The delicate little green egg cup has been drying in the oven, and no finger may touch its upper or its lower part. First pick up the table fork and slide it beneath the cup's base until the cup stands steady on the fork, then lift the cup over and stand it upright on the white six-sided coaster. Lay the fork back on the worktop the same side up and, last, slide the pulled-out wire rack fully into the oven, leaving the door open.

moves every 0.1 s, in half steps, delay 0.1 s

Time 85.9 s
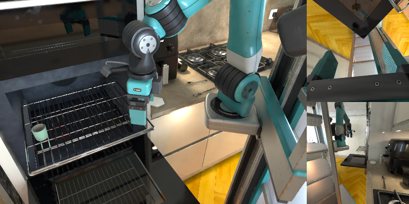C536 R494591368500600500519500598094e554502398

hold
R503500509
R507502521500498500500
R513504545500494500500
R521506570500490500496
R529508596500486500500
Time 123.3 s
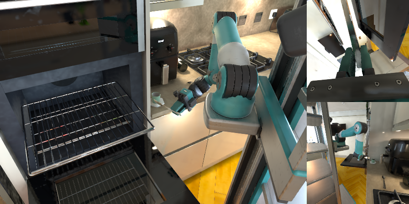C536 R526655449433539437539591514015e575567489

R566498531530462477500
R567498537532462477500
R569498540532462477500
R569500548531460481500
R566502555531460485500
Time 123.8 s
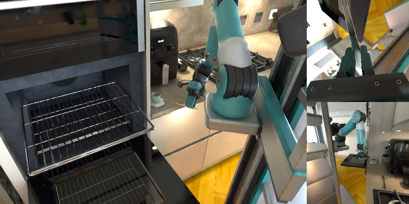C536 R545655458468568434544572553015e569546481

R566504568532460489500
R565508575534458493500
R566512580535458498500
R565512584535458498500
R565510586535458498500
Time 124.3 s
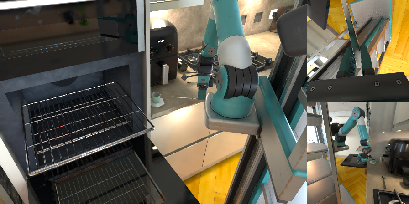C536 R562657477495587451522549585015e567539477

R565510588535456498500
R560514591532456501500
R555518600530456505500
R551520608527454508500
R546520605524454512500
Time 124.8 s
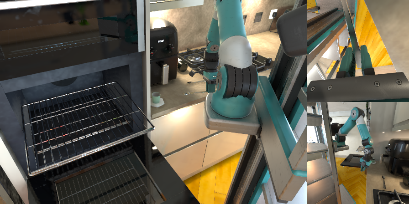C536 R578661502507597479484522596015e571541478

R542520602524456514500
R538520591520462511500
R529526572517472509500
R520532552513480508500
R512530528508488503500
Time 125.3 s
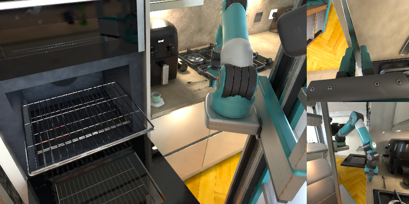C536 R588667525501600498451503587015e580551483

R504524511
R500514502
hold
hold
hold
R500504498
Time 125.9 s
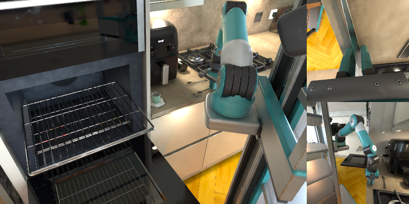C536 R589672527500600500448500585015e581556485

R500510498
R500514500
R500510502
R500506500
hold
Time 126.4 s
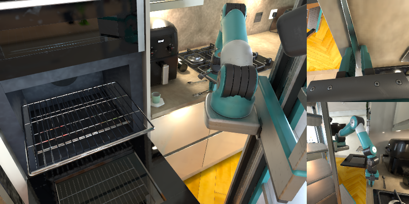C536 R589674527500600500448500585015e582558486

hold
hold
R500500500500500502521
hold
R500500500500500500500
hold
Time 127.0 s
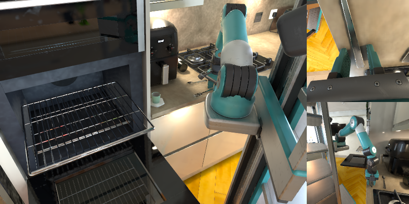C536 R589674527500600500448500585036e582559486

hold
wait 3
R500486498
R498468498
R489442490500502500500
R475424478500506502497
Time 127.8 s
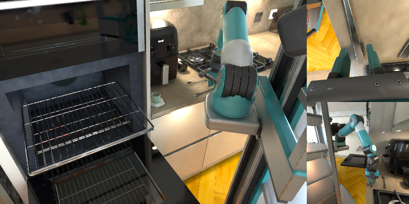C536 R589670527500600500448500585036e582556485

R451422455498514502500
R429432438498520502500
R419434428497522504500
R417436426497524504496
R415438427497524504500
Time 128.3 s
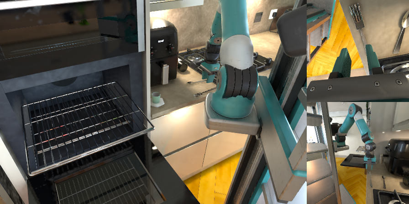C536 R572650512498600499462500593029e573535474

R415438425499522504500
R417438426499522504500
R413438423497524506495
R415444423497526506500
R412448419497528504500
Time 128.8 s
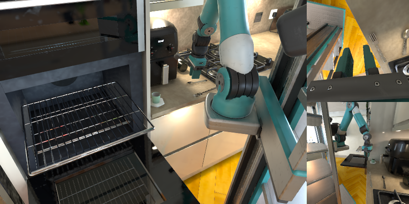C536 R549633492494600500484499599024e561517455

R412454417499528504500
R411460414499530504496
R411468413499530504500
R409474410499532506497
R410476408499534506500
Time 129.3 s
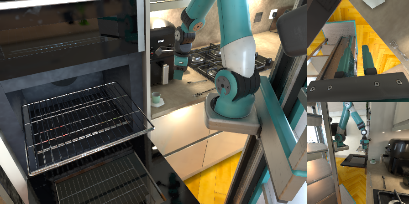C536 R525622469491600502511499599017e552507434

R411478411499532504500
R411480411499532504500
R414482409499534504495
R416488403501534504500
R423500402501532504500
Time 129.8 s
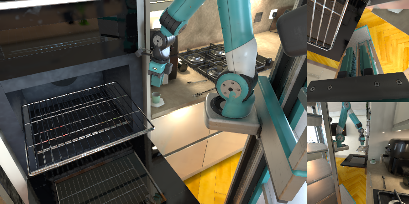C536 R502617444489599506542499591012e547504418

R428514395501534504500
R438526395501534504496
R447540390501534504500
R455548393501532504500
R459554390503530505500
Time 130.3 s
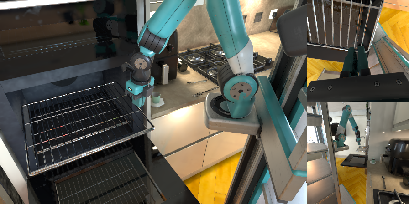C536 R485623416489599512568499573006e534507407

R461556390503530505494
R465554393501530504500
R464558397501530504500
R475564427502522502500
R484572459500512502500
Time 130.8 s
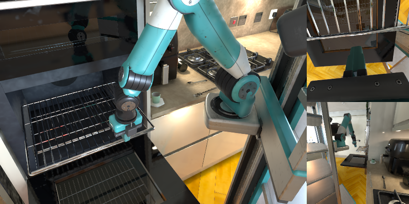C536 R475638387489598518585500552000e516519388

R489552492500506502500
R490526511
R494508513
hold
hold
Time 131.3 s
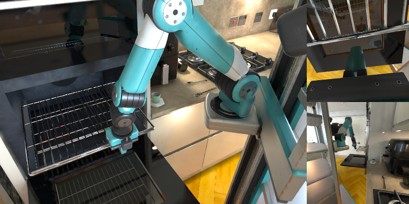C536 R473648386489598518587500549000e508528383

hold
R497500508
R492500515502500500500
R489500520
R486500524504500503500
R479502539508500503500
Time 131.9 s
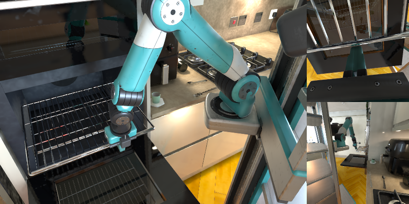C536 R470648390489597520587500549000e507528385

R471502554509500506500
R463504565511500506500
R462504569513500506500
R460504571513500508500
R462504569513500508500
